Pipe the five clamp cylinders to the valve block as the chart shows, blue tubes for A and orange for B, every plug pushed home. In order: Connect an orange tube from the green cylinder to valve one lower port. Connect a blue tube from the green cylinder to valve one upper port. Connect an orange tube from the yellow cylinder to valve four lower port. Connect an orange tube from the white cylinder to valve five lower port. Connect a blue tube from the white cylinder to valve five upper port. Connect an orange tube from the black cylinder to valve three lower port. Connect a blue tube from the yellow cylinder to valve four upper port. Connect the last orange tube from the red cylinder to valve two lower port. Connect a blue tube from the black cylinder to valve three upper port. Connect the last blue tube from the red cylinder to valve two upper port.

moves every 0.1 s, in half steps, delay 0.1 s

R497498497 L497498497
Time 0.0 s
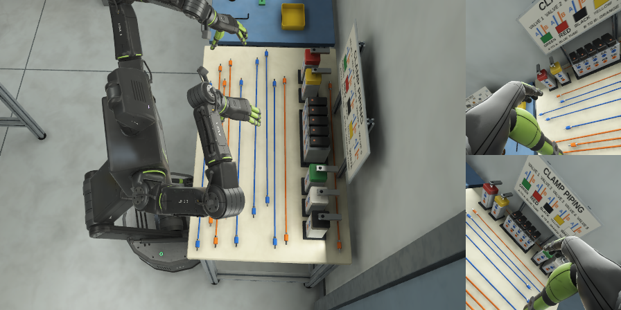C565 R504796419500600499598500521096t515488623i521606624m504606625r487607622l472604602e495766341 L496805502501600500402501479096t515512623i521394624m504394625r487393622l472396602e404769530

Lm500502500
Li498500500m500519499r500511501l500502501
Li496500500m500544485r500542494l502524507
Li495500500m501555462r502563467l506554496
Lm502540456r503550448l507561468
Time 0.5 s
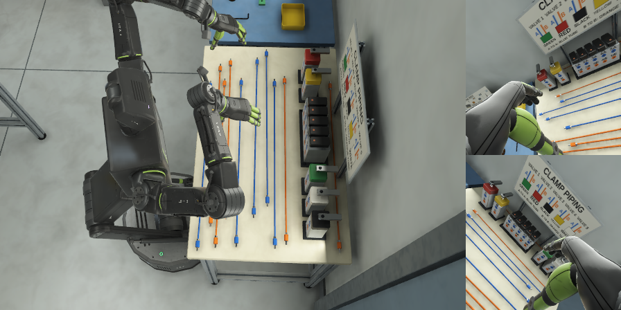C565 R504796419500600499598500521096t515488623i521606624m504606625r487607622l472604602e495766341 L496805502500600500402500479086t515512623i518395624m504428617r487423620l473411608e404769530

Li498500500r502523457l505538455
Lm501504488l501511465
Lm501501494l500500486
Lm500500495r500500498l501500497
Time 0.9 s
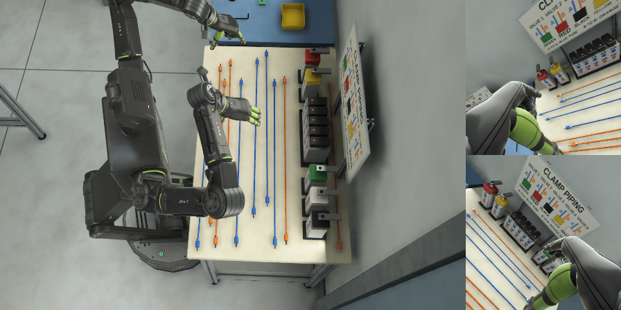C565 R504796419500600499598500521096t515488623i521606624m504606625r487607622l472604602e495766341 L496805502501600500402500479072t515512623i515395624m506456579r490461570l478462564e404769530

Rm500498500 Lr500500498l501500498
Ri498500500m500481499r500489501l500498501 Lr500500498
Ri496500500m500456485r500458494l502476507 Lr500500498
Ri495500500m502445462r502437467l506446496 Ll500500499
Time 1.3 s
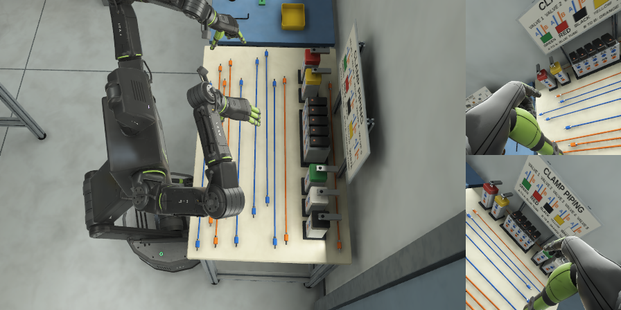C565 R504796419500600499598500521096t515488623i520606624m504594625r487599622l472602603e495766341 L496805502501600500402500479072t515512623i515394624m506456574r490461568l479462561e404769530

Rm502459456r503450448l507439468
Ri498500500m502483469l505462455 Lr500499499l500499499
Rl501489465
Rm500499494l500500486 Lr500499499
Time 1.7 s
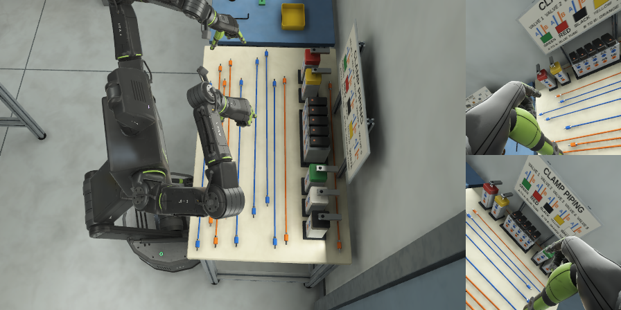C565 R504796419500600499598500521071t515488623i516605624m506544579r490540572l479537570e495766341 L496805502500600500402500479072t515512623i515394624m506456574r490460567l479461560e404769530

Rt500501500i500499500m500500496r500501495l500501494 Lt500499500i500501500
Rt500512501i500489501 L500496497t500488501i500511501
R500496497t500514501i500488501r500500497 L500494497t500488501i500512501
R500494497t500515501i500485501 L497494497t500485501i500515501
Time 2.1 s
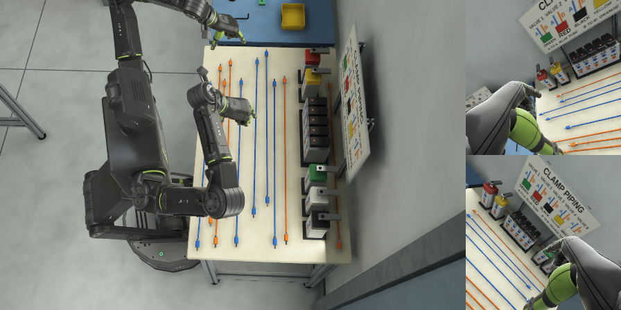C565 R504796419500600499598500521066t515491624i516601625m506544575r490541567l478539561e495766341 L496805502500600500402500479066t515509624i515398625m506456574r490460566l479461560e404769530

R497496497t500513500i500486500 L497496497t500487500i500514500
Rt500513500i500487500 Lt500487500i500513500
Rt500513500i500488500 Lt500487500i500512500
Rt500511500i500488500 Lt500488500i500512500
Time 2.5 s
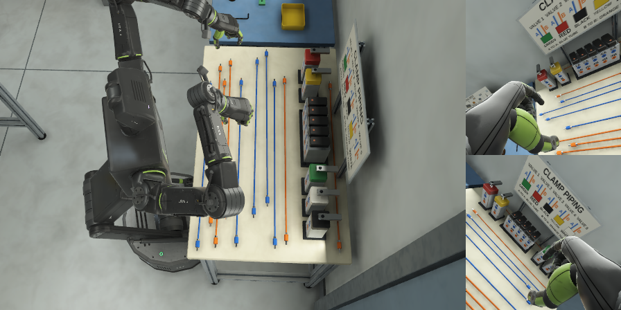C565 R504795419500600499598500521038t515510624i516582625m506544575r490540566l478539560e495766341 L496805502501600500402500479039t515491624i516418625m506456574r490460566l479461560e404769530

Rt500509500i500488500 Lt500490500i500512500
R499498496t500509500i500495500 Lt500491500i500504500
R498496494t500504500i500496500 L498496494t500496500i500504500
Rt500503500i499498500 Lt500497500i499503500
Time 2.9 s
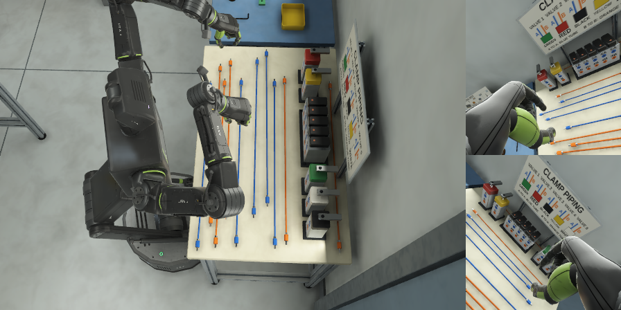C565 R504795419500600499598500521018t515524625i516569625m506544574r490540566l478539560e495766340 L496805502500600500402500479018t515476625i516430625m506456574r490460566l479461560e404769530

Rt500504499i500495499r500500499l500500499 L496496495t500497499i500505499l500500499
Rt501518495i502482495m500500497r500500497l501501498 L497496497t501481495i502518495m500500498r500500497l500500498
Rt501507498i501493498m500500499r500500499l500500499 Lt501492498i501508498m500500499r500500499l500500499
Rt500498501i499503501m500500501r500500501l500500501 Lt501483495i502516495m500500498r500500497l500500498 B500501499
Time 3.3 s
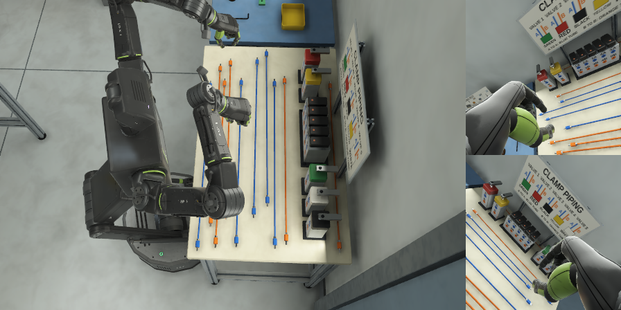C565 R504795418500600499598500521001t516534622i517558623m506544573r490540565l479539559e495766340 L496804502501600500402500479001t516466622i517442623m506457573r490460565l478461559e404768530

Rt499491503i498511503 Lt499510503i498490503m500500502r500500501l500500501 B498508493
Rm500500501 B495520483
Lm500500502r500500502 B493532472
B491543463
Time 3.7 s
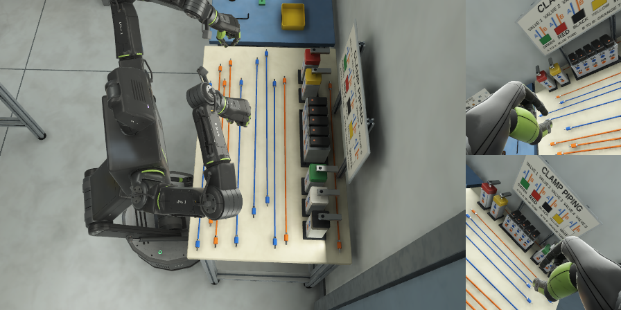C565 R503795418500600500598500517012t515528624i515566625m506544575r490540566l478539560e488766344 L498804502500600500402500482009t515471624i515436625m506456574r490460565l478461559e406769538

Li500498500 B490550457
Ll501500500 B490553454
B490552455
B491547459
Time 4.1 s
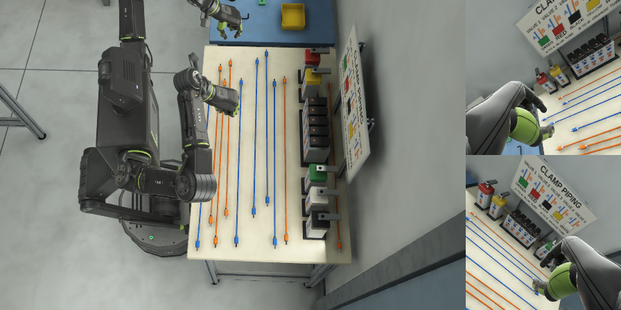C565 R494795429500600499600500507013t515527625i515567625m506544575r490540566l478539560e474766353 L499804512501600499400501493013t515474625i515434625m506456575r490460566l478461559e412769553

B492539466
B494528475
B497515486
hold
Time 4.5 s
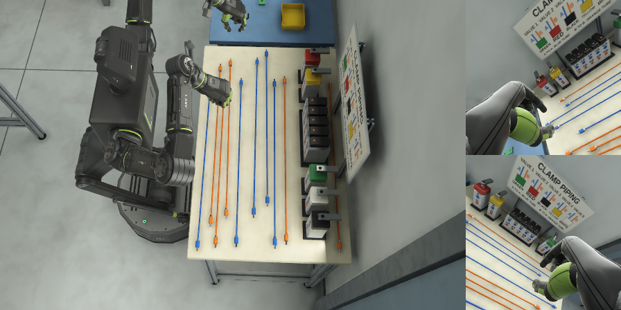C565 R489795437500600499600500495013t515527625i515567625m506544575r490540566l478539560e460767363 L502804520500600499400500504014t515474625i515434625m506456575r490460566l479461559e421768569

hold
hold
hold
hold
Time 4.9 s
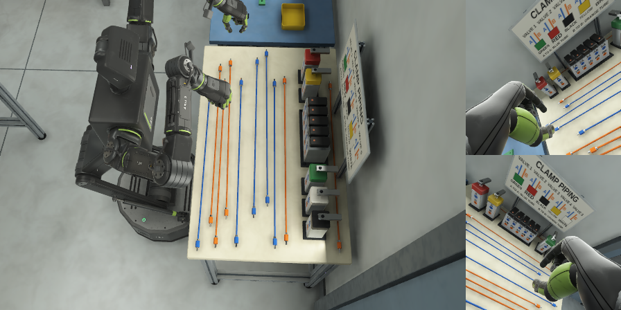C565 R489795435500600500600500495013t515527625i515567625m506544575r490540566l478539560e460767362 L503804517500600500400500505014t515474625i515434625m506456575r490460566l479461559e421768569

hold
hold
hold
hold
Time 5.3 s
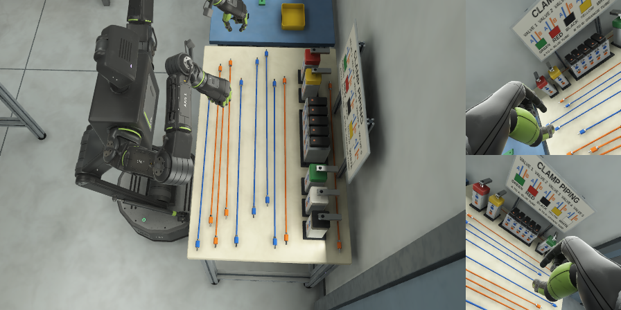C565 R489795437500600499600500495013t515527625i515567625m506544575r490540566l478539560e460766363 L503804519500600499400500504014t515474625i515434625m506456575r490460566l479461559e421768570

R497494497 L497492497
R497480500e501482502 L497480500e500484500
R497462500e500464500 L497464500e500466500
R499452498e500456500 L499452498e500456500
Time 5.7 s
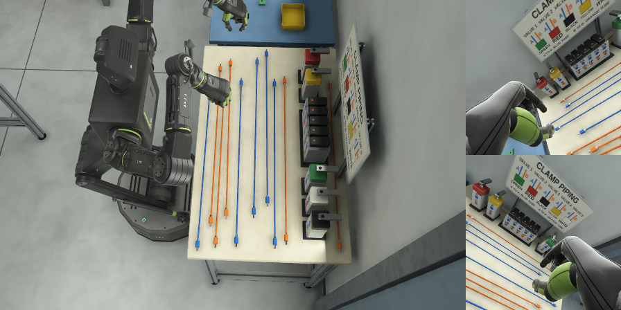C565 R489792436500600499600500495013t515527625i515567625m506544575r490540566l478539560e460762363 L503801519500600500400500504014t515474625i515434625m506456575r490460566l479461559e421765570

R499454496e500458500 L497452497e500456500
R497462497e502460499 L497460497e500458500
R497476497e502472499 L497476497e501472502
hold
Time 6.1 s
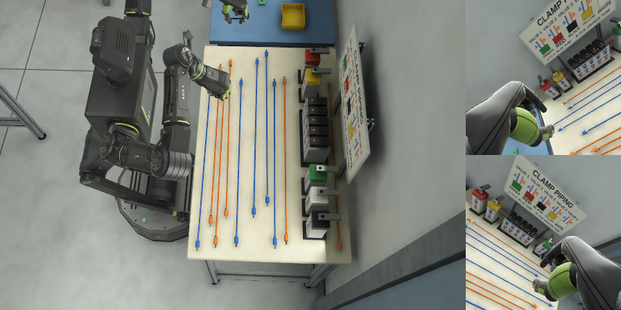C565 R489784436500600499600500495013t515527625i515567625m506544575r490540566l478539560e460755363 L503793519500600500400500504014t515474625i515434625m506456575r490460566l479461559e421758570

hold
hold
L497494497
hold
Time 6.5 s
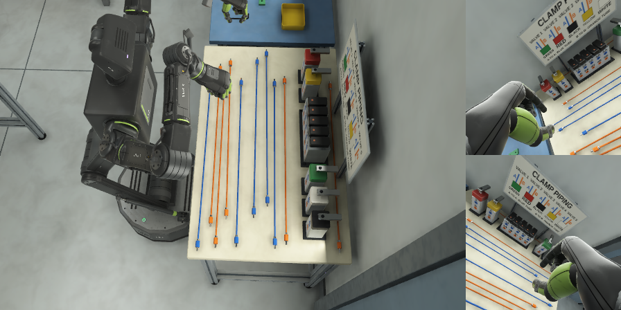C565 R489783436500600499600500495013t515527625i515567625m506544575r490540566l478539560e460754363 L503792519500600500400500504014t515474625i515434625m506456575r490460566l479461559e421756570

L499498498
L500498506
L503498516500498497500
L505500527500496494500
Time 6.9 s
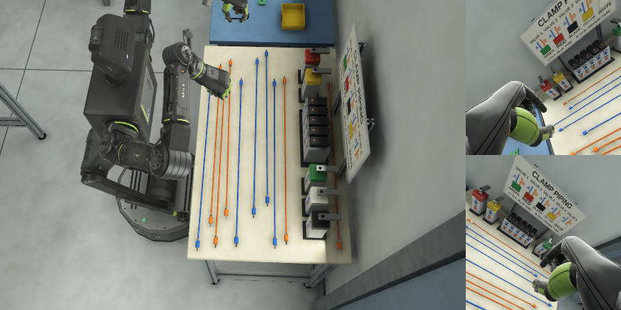C565 R489783436500600499600500495013t515527625i515567625m506544575r490540566l478539560e460754363 L503792519500600500400500504014t515474625i515434625m506456575r490460566l479461559e421757570

L508502540500494494500
L513506552500494494500
L515510564501492492500
L517518572501490492500
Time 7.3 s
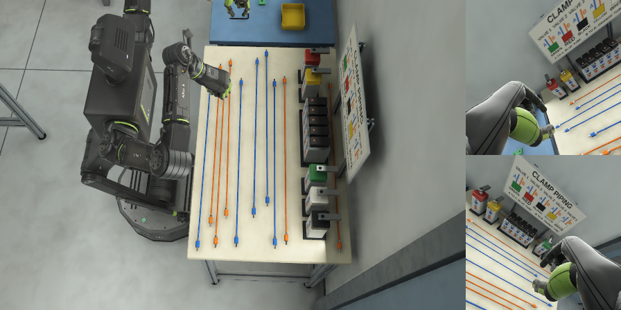C565 R489783436500600499600500495013t515527625i515567625m506544575r490540566l478539560e460754363 L506794530505600500400505500014t515474625i515434625m506456575r490460566l479461559e419765576

L518526579502490493500e497568534
L518534582502490493500e497576534
L518546585503490495500e498582531
L518558585505490496500
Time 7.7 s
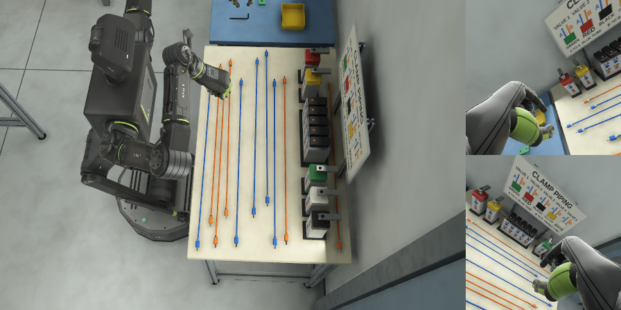C565 R489783436500600499600500495013t515527625i515567625m506544575r490540566l478539560e460754363 L511800548511599500401511492014t515474625i515434625m506456575r490460566l479461559e418781583

L519572578503490497500
L520586570504490499500
L521596558507492502500
L524604543507496505500e521604497
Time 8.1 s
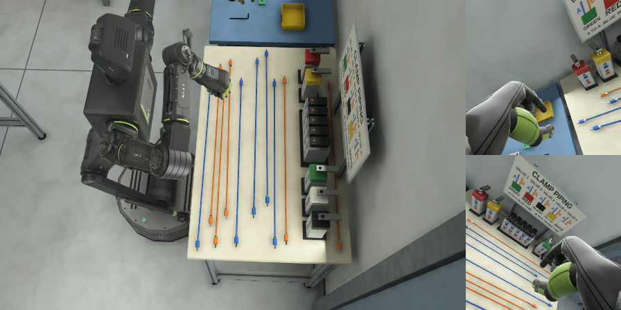C565 R489783436500600499600500495013t515527625i515567625m506544575r490540566l478539560e460754363 L516818565512599503402512485014t515474625i515434625m506456575r490460566l479461559e421803586

L528612526508498506500e529608488
L532616510511500507500e539608477
L534622503516498510500e544606468
L536622499522496513500e550600457
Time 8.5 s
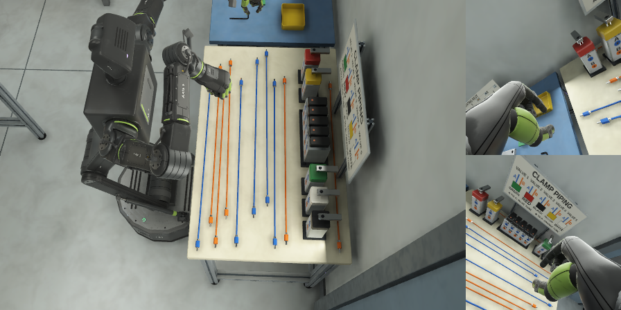C565 R489783436500600499600500495013t515527625i515567625m506544575r490540566l478539560e460754363 L523843571506599510401507485014t515474625i515434625m506456575r490460566l479461559e429827581

L538616489527496513500e552592450
L541604471530500514500e558582442
L539590453532504512500e560574435
L540572439533506511500e559564431
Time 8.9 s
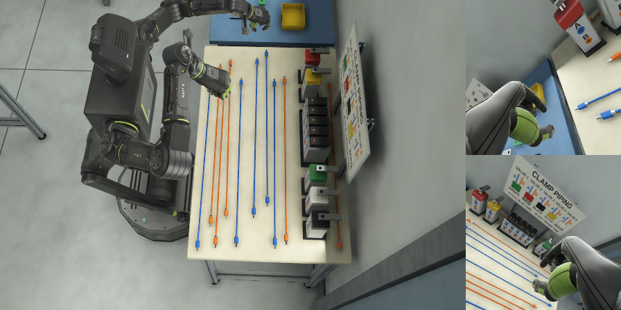C565 R489783436500600499600500495013t515527625i515567625m506544575r490540566l478539560e460754363 L530866569496597526401500484014t515474625i515434625m506456575r490460566l479461559e438841573

L541556428535510507500e558554427
L540538421535512504500e555544426
L538522415534512503500e553534426
L535508415533512501500e548526427
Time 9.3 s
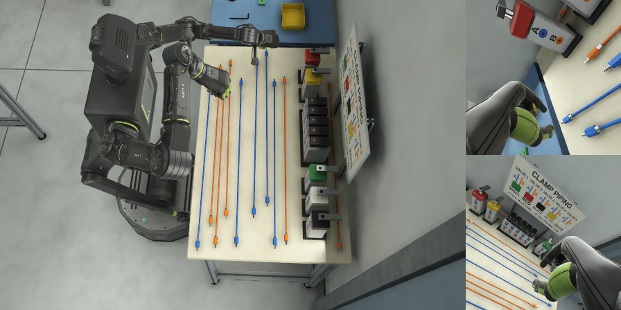C565 R489783436500600499600500495013t515527625i515567625m506544575r490540566l478539560e460754363 L540879553493585552400497491014t515474625i515434625m506456575r490460566l479461559e453855553

L533494416530512498500e544520431
L528486418527510495500e539514438
L523482425525510495500e531510444
L518478435522510495500e527506451
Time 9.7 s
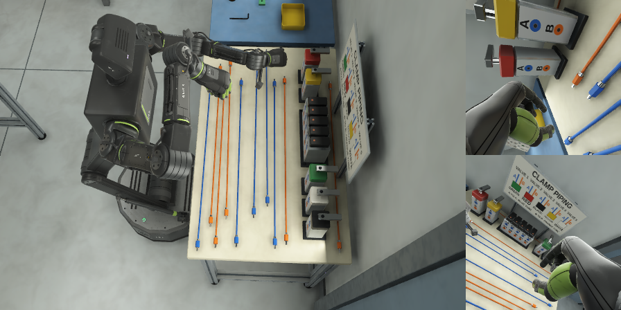C565 R489783436500600499600500495013t515527625i515567625m506544575r490540566l478539560e460754363 L548878536498572569400500498014t515474625i515434625m506456575r490460566l479461559e461858540

L514478446517508496500e523504459
L509482458515506495500e517502467
L505484469509504495500
L503490482505502496500
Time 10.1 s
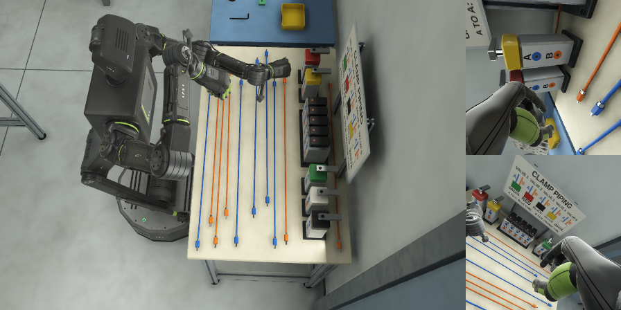C565 R489783436500600499600500495013t515527625i515567625m506544575r490540566l478539560e460754363 L551874525505563578400503504014t515474625i515434625m506456575r490460566l479461559e465859533

L499496493
hold
hold
hold
hold
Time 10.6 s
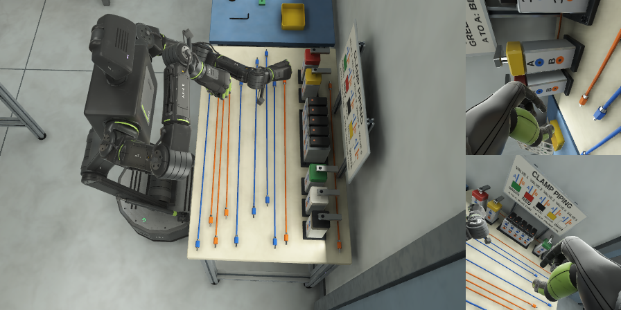C565 R489783436500600499600500495013t515527625i515567625m506544575r490540566l478539560e460754363 L551873524506562579400504504014t515474625i515434625m506456575r490460566l479461559e465859532

L498498501
hold
L497498503
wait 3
R500498500
R504498502502498499500
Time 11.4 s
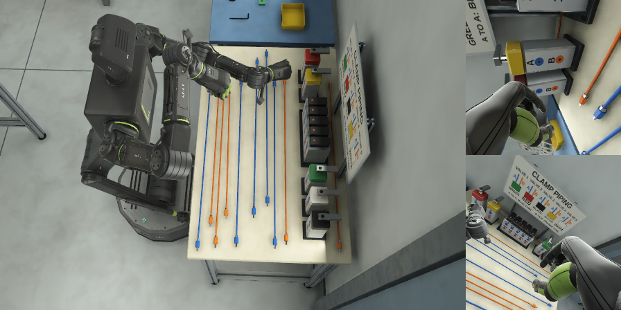C565 R489783436500600499600500495013t515527625i515567625m506544575r490540566l478539560e460754363 L551873524506562579400504504014t515474625i515434625m506456575r490460566l479461559e465859532

R514500504502494496500e513514500
R524500506500492494500e521522500
R531502508502490493500e525528502
R538500510503488492500e528536499
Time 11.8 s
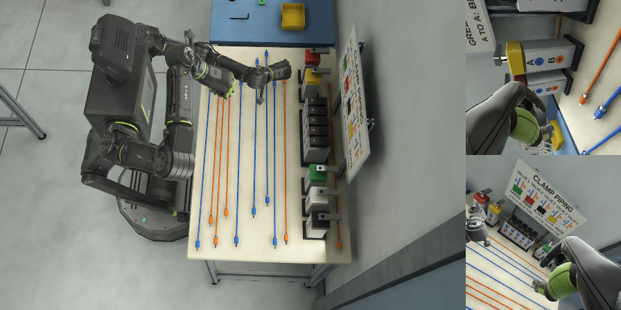C565 R494783437503600500600497500013t515527625i515567625m506544575r490540566l478539560e464758364 L551873524506562579400504504014t515474625i515434625m506456575r490460566l479461559e465859532

R546502508504486489500e534544500
R556504507504486486500e537552500 L499496498
R562506505504486486500e537560500
R569510501504488483500e537568500
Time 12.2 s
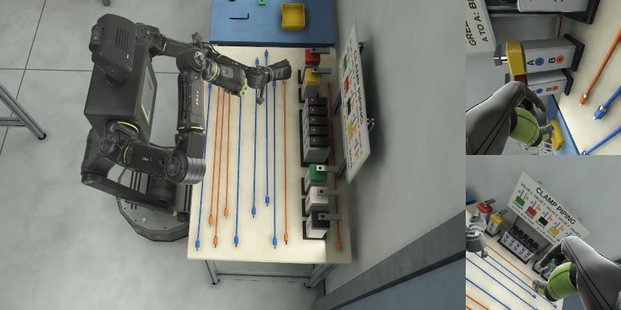C565 R504784439509600503599491509013t515527625i515567625m506544575r490540566l478539560e469765364 L551873524506562579400504504014t515474625i515434625m506456575r490460566l479461559e465859532

R575512496503490482500e537576500
R580518486502492480500e533580501
R585526477500496482500e528590499
R589534466499500480500e525600502
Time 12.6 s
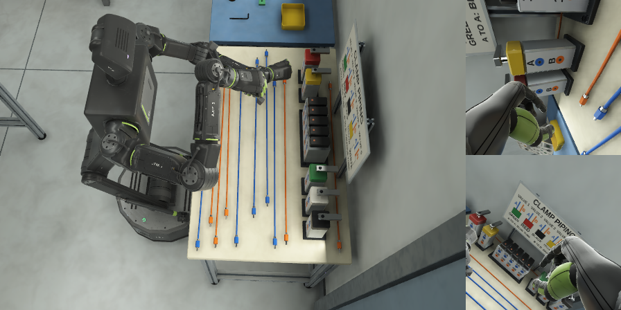C565 R521787438521598506596479516013t515527625i515567625m506544575r490540566l478539560e477781364 L551873524506562578400504504014t515474625i515434625m506456575r490460566l479461559e465859532

R590542457494502481500e520602504
R587554444491506484500e511604501
R583566431487512485500e503608503
R579576420483516486500e494606502
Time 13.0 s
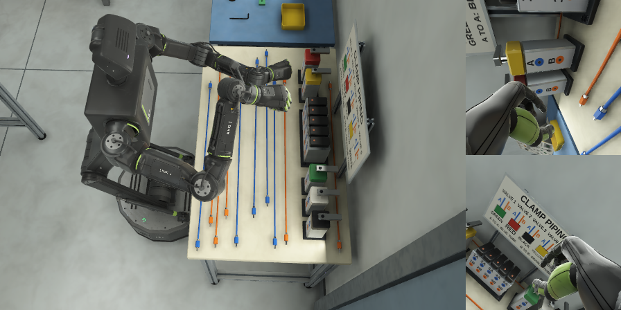C565 R541796429532595502593468516013t515527625i515567625m506544575r490540566l478539560e481802364 L551873524506562578400504504014t515474625i515434625m506456575r490460566l479461559e465859532

R569588409478518490500e487604503
R556598399475520495500e479604503
R541606394472520498500e471600503
R527610390469520503500e464594504
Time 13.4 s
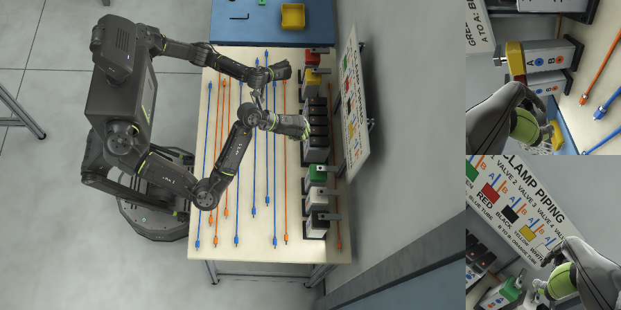C565 R557815409537591484593464510013t515527625i515567625m506544575r490540566l478539560e478825365 L551873524506562579400504504014t515474625i515434625m506456575r490460566l479461559e465859532

R512614387466522506500e460588505
R497614389464522510500e457582505
R486610394462518514500e456574506
R474602401465516517500e456564506
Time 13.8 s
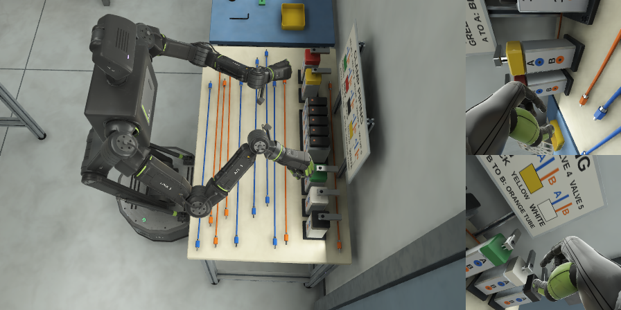C565 R560843381526585453596472503013t515527625i515567625m506544575r490540566l478539560e467848366 L551873524506562579400504504014t515474625i515434625m506456575r490460566l479461559e465859532

R466590411467516517500e456554506
R462580419467514517500e458548507
R460572429470512518500e463540506
R462560440475508516500e467532505
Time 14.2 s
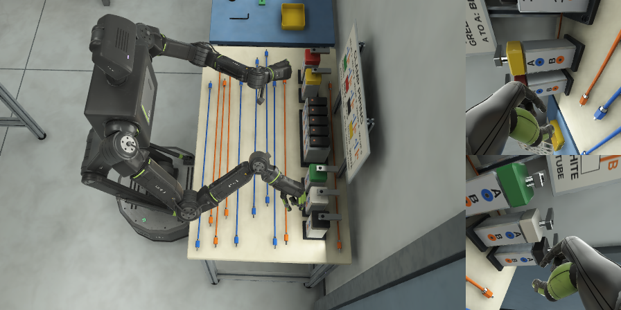C565 R553860362511575434599484498013t515527625i515567625m506544575r490540566l478539560e459857366 L551873524506562579400504504014t515474625i515434625m506456575r490460566l479461559e465859532

R464546452479506515500e471526503
R470534462484506511500e480518504
R479522476488504508500e487512503
R487510488494502505500e494506502
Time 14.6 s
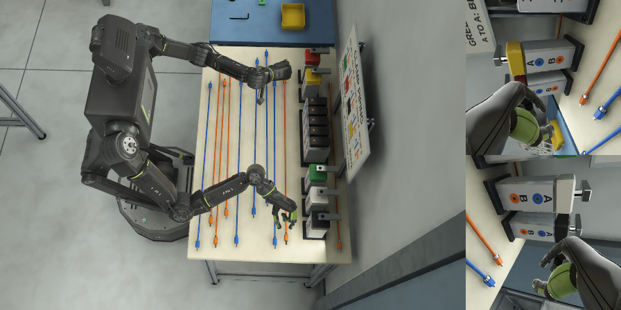C565 R546871351499564423600495495013t515527625i515567625m506544575r490540566l478539560e452863367 L551873524506562579400504504014t515474625i515434625m506456575r490460566l479461559e465859532

hold
R497498500
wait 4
R498496504
hold
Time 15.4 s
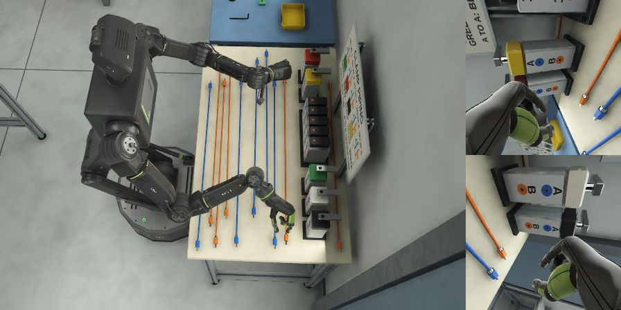C565 R544873349497562421600497494013t515527625i515567625m506544575r490540566l478539560e451864367 L551873524506562579400504504014t515474625i515434625m506456575r490460566l479461559e465859532

hold
hold
R503508500 L503508500
R510522499499500498500 L511522501
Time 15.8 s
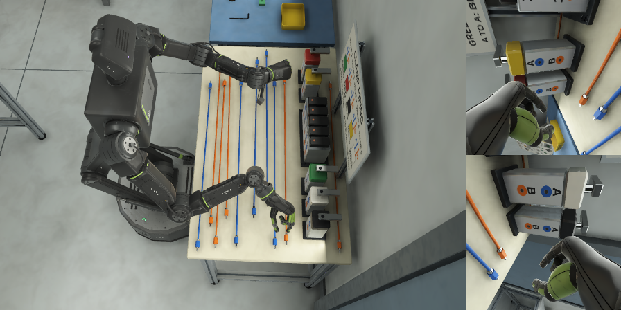C565 R544874349497562421600497494013t515527625i515567625m506544575r490540566l478539560e452864367 L552874524506562579400504504014t515474625i515434625m506456575r490460566l479461559e465859532

R518540500 L520540502501500502500
R524552500 L526550499
R521544500 L521544500
R513528500 L513530500
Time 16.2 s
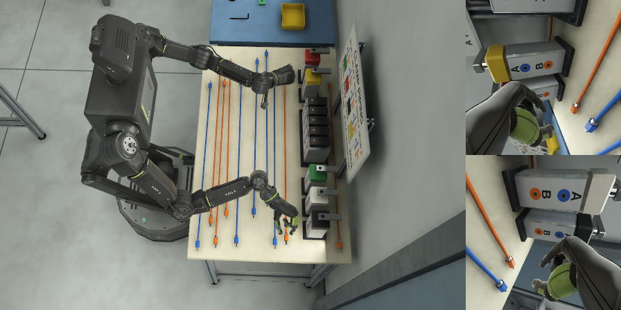C565 R549883349497561421600497494013t515527625i515567625m506544575r490540566l478539560e453864370 L556882524505561579400503504014t515474625i515434625m506456575r490460566l479461559e466859529

R503512500 L504512499
R498502501
L498498501
hold
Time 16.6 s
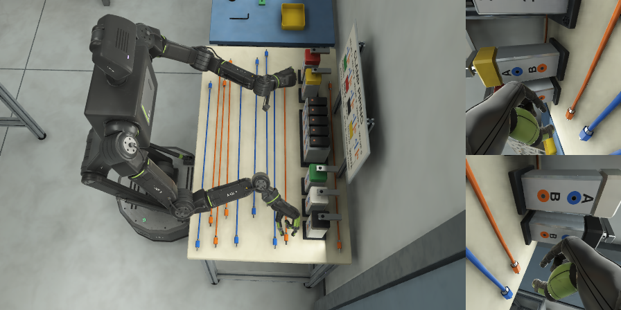C565 R550885349497561421600496494013t515527625i515567625m506544575r490540566l478539560e453864371 L558885524505561579400503504014t515474625i515434625m506456575r490460566l479461559e466860527

R498500501t500502500i500499500 L498500501
R501508510t501511498i501491498m500500499r500500499l501500499 L498508501
R500520518500498500500t500503500i500497500r499500500 L498520504
R500534524500496500500t501513497i502488497m500500498r500500499l500500499 L498534504
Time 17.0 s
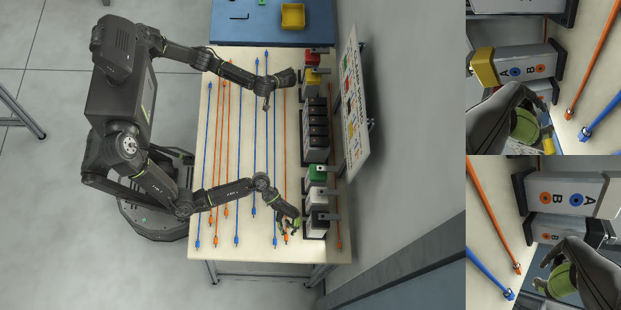C565 R550887351498561421600496494005t515533624i516562624m506544574r490540566l479539559e453864371 L558887524505561579400503504014t515474625i515434625m506456575r490460566l479461559e466860527

R500544521t500498501i500503501m500500501r500500501l500500501 L498542504497502500500
R499540514500498500500t499496501i499503501m500500501l500500501 L497540503
R498532507 L498532501
R497520500 L499520498
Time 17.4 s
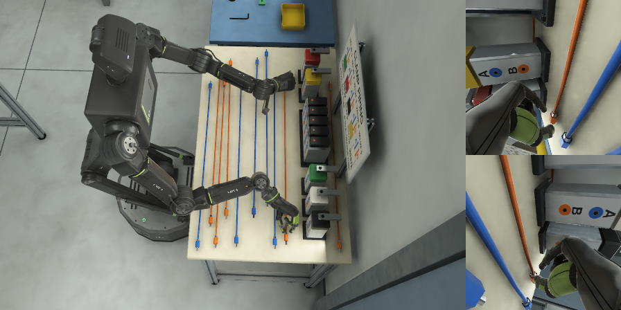C565 R551896354499561421600497496006t515533624i516562625m506544574r490540567l479539560e453866375 L558896525506562578400503505014t515474625i515434625m506456575r490460566l479461559e464862527

R497512500t500499500r500500499 L497510500
L497504500
hold
hold
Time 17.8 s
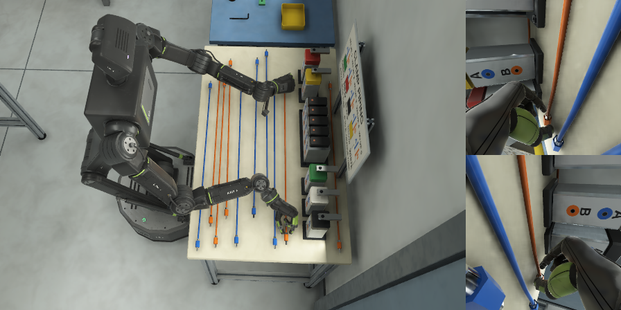C565 R551898354499561421600496496007t514531624i515563625m506544574r490540566l479539560e453867375 L558898525506562578400503505013t514473624i515434625m506456575r490460566l479461559e464862526

Rt502499500 Lt502500500
Rt502505500i501495500
R499498498t501505500 L497498503
Rt501505500i500495500 L494496502
Rt501505500i500495500 Lt503500500
Rt501505500i501495500 L497498500
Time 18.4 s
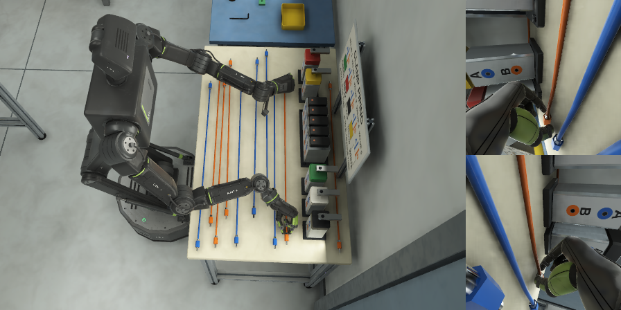C565 R551898354499561421600496496001t514535624i516558626m506544574r490540566l479539560e453866375 L557898525506562578400503505013t514473624i515434625m506456575r490460566l479461559e464862526

Rt501501500i501495500
R497498500500500497500t501504498i501495498m500500499l500500499
R496492501505500485500t502511497i502488496m500500497r500501498l500500497
R494486500509498471500t502515496i502485495r500500497l501500497
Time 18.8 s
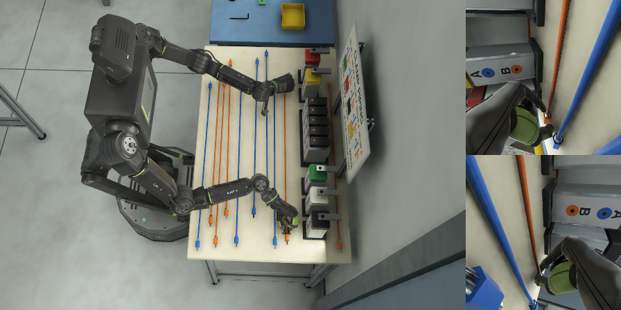C565 R551898354500561421600496496000t514536625i516556626m506544574r490540566l479539560e452867375 L557898525506562578400503505013t515473624i515434625m506456575r490460566l479461559e464862526

R494482500510498465500t501511497i501490497m500500497r500500497
R493484501511498464500t501509497i501491497m500500497r500500497l501501497
R493486501511496464500t501508498i501493498m500500497r500500497 Lt503501500
R493490498508496464500m500500497
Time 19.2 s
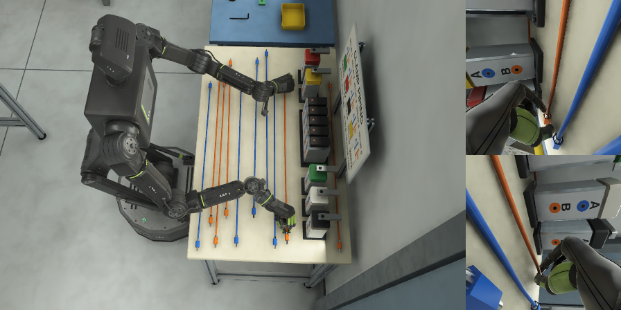C565 R551896354516565426596472496000t514536625i516555626m506544570r490540562l479539556e445870372 L557898525506562578400503505013t515473624i515434625m506456575r490460566l479461559e464862526

R493490498508496464500m500500497r500501498l500501499
R493492501508494467500t501509497i501491497e471508488
R496494501506496479500i501492497
hold
